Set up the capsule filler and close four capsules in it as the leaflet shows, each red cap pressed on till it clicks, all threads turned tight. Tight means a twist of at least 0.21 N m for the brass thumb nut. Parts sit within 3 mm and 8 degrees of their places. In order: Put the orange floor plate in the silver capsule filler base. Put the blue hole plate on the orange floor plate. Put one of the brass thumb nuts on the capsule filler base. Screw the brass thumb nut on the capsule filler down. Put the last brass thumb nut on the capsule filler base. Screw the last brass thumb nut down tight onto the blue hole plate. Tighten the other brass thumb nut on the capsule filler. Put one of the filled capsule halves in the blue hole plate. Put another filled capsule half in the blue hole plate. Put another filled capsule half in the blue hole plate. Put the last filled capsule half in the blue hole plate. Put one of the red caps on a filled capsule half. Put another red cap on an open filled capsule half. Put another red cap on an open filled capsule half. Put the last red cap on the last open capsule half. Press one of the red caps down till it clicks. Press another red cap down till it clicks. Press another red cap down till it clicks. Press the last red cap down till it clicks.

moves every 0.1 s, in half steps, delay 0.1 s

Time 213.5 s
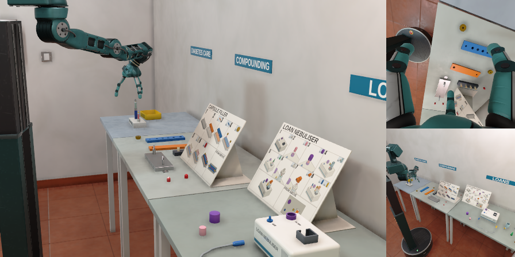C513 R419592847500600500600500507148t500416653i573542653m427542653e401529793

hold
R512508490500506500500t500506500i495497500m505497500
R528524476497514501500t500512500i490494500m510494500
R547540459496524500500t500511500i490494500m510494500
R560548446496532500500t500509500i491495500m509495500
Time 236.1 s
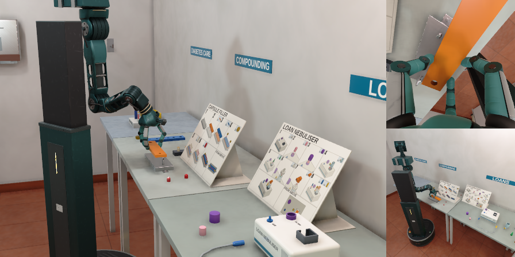C513 R451633739500600500405500470055t500456653i527516650m472516650e388592779

R501504529i490480493m506481495
R504508547i490480493m506481495
R504510555499500498500i490480493m506481495
R505510557i490480493m506481495
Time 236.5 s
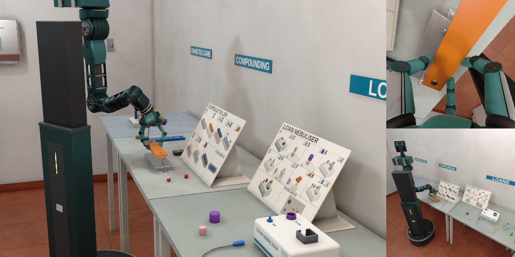C513 R451634746500600500405500470055t500456653i527516650m472516650e384592783

R505510557i490480493m506481495
R505512557499500498500i490480493m506481495
R505512557i490480493m506481495
R504510547i490480493m506481495
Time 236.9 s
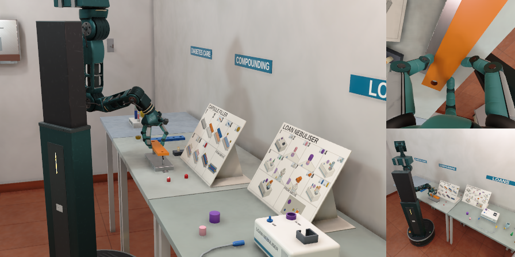C513 R452637759501600499405500470055t500456653i527516650m472516650e378591786

R501510527i490480493m506481495
R501510510i490480493m506481495
R501510502i490480493m506481495
R500512500i490480493m506481495
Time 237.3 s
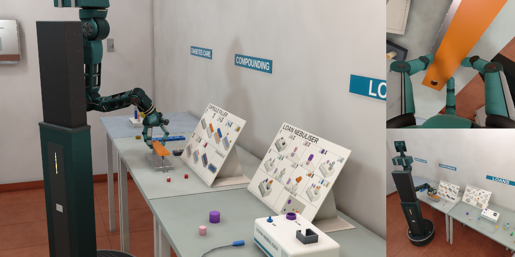C513 R453639764501600500405501470055t500456653i527516650m472516650e376591786

R500514500i490480493m506481495
R500512500i490480493m506481495
Ri490480493m506481495
Ri490480493m506481495
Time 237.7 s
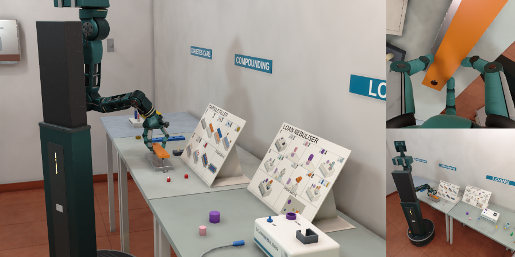C513 R453642764501600500405501470055t500456653i527516650m472516650e375591786

Ri490480493m506481495
Ri490480493m506481495
R500502500498500501500i490480493m506481495
R500512500i490480493m506481495
R500520500i490480493m506481495
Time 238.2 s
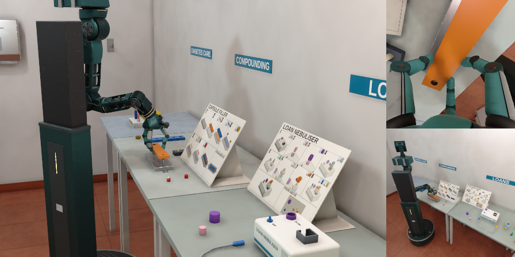C513 R453642764501600499405500470055t500456653i527516650m472516650e375591786

R500524500499500498500i490480493m506481495
R500524500i490480493m506481495
R500526500i490480493m506481495
R500522500i490480493m506481495
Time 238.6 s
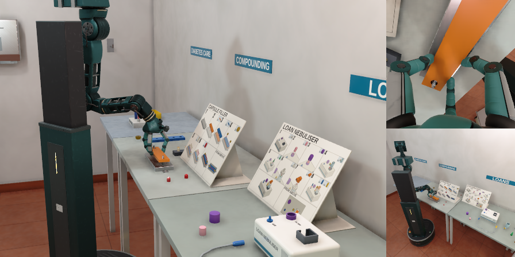C513 R453648764501600499404501471055t500456653i527516650m472516650e375591786

R500516500i490480493m506481495
R500510500i490480493m506481495
Ri490480493m506481495
Ri490480493m506481495
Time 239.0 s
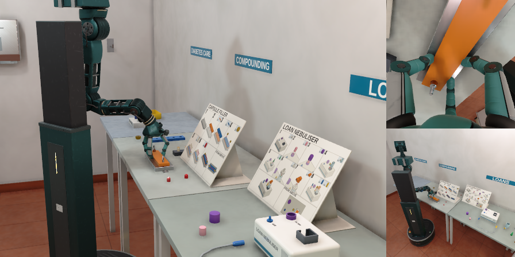C513 R453651764501600499404501471055t500456653i527516650m472516650e375591786

Ri490480493m506481495
Ri490480493m506481495
Rt500517496i493492497m505493498
R500498500t500499500i499500500m501500500
R500496500i501500500m499500500
Rt500499500i501501500m499501500
R502496499t500499500i502501500m498501500
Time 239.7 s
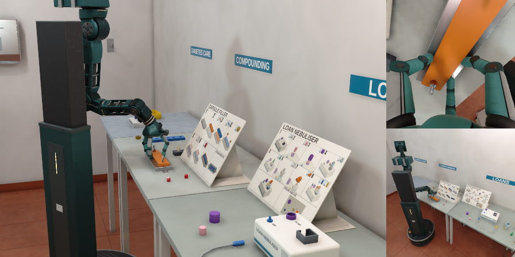C513 R452651764501600499404501470059t500453653i528516651m471517650e375591786

R502494499t500499500i502501500m497502500
R502486499t500493500i513508501m487507501
R500470500t500489500i520512501m481511501
R499454511500494500500t500492500i516509501m486508501
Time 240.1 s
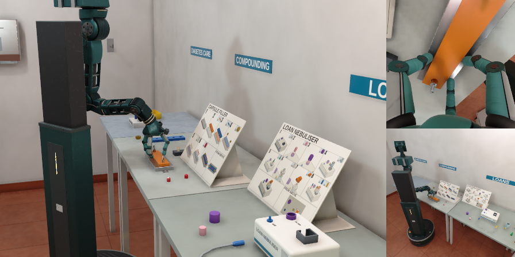C513 R453648763502600499405501470073t500448653i536521652m464521651e375591786

R498440525500482500500t500498500i508504501
R500444539501470502500t500503499i501501500
R502462545501464502500t500503500
R502478547501464502500t500502500m500500501
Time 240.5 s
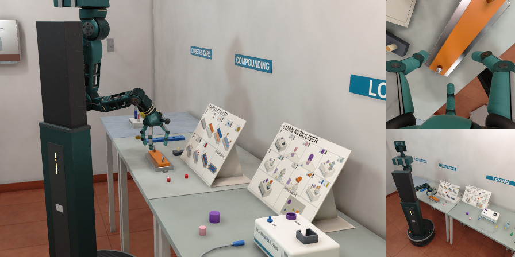C513 R453637770502600499410501456093t500445652i547527652m453527652e375591785

R501486549501464502500
R501490549500462500500
R500494548500462500500
R501496549502462501500
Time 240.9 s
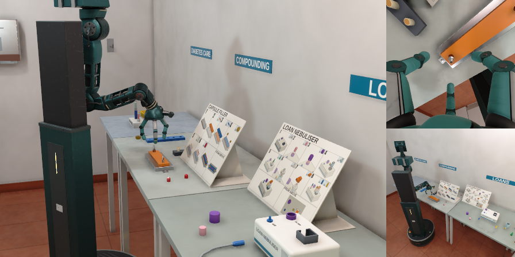C513 R453634780501600498426500433092t500446653i547527652m453527653e376591783

R503498549502464501500
R502500547501464502500
R502500547500462500500
R501500549502462499500
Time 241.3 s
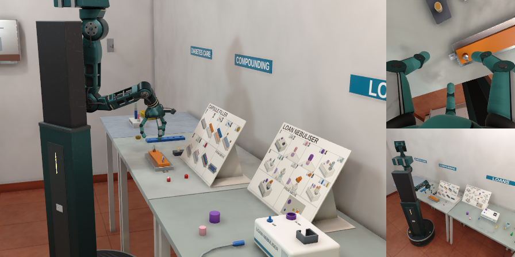C513 R453634790501600499448499415092t500446653i547527652m453527653e380591781

R501500549502464501500
R500498548501464502500
R502498547500462500500
R502500547500462500500
